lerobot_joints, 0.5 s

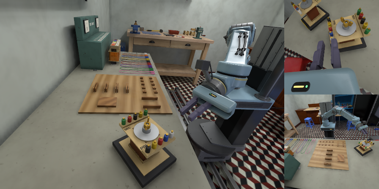R joints -42 59 17 54 -101 29 -98, 655 603 168, 79 46 -41, 50 -87 0, 16. Torso joints 438. Base. Camera 809 878 377, -11 -85 -51, -99 7 9
{"j1.pos": -42.5, "j2.pos": 58.7, "j3.pos": 16.8, "j4.pos": 54.5, "j5.pos": -101.0, "j6.pos": 28.8, "j7.pos": -98.2, "grip.pos": 23, "t1.pos": 438.3, "forward.pos": 0.0, "left.pos": 0.0, "turn_left.pos": 0.0}

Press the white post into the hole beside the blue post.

{"j1.pos": -42.2, "j2.pos": 51.9, "j3.pos": 16.7, "j4.pos": 65.2, "j5.pos": -108.3, "j6.pos": 30.5, "j7.pos": -88.7, "grip.pos": 100, "t1.pos": 439.6, "forward.pos": 0.0, "left.pos": 0.1, "turn_left.pos": 0.0}
